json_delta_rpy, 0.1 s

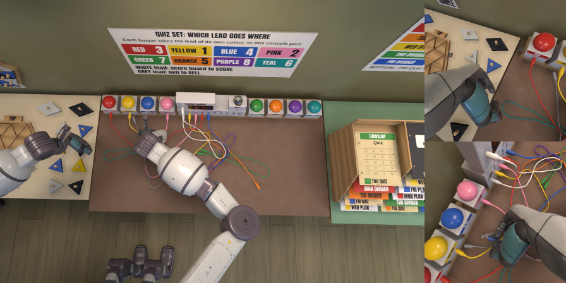R 759 -96 71, 29 69 -66, 15 -72 -68, 0, tips 25 42 133, 27 67 136, 9 56 79. L 675 151 86, -18 -54 -82, -55 -64 54, 10, tips 24 -36 133, 26 -80 135, 9 -54 93. Base. Camera 469 -406 1236, 22 0 -98, 3 -100 1

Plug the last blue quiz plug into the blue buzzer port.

{"right": {"position": {"x": 1.6, "y": 0.3, "z": 0.2}, "rotation": {"roll": -1.0, "pitch": 0.7, "yaw": -1.0}}}
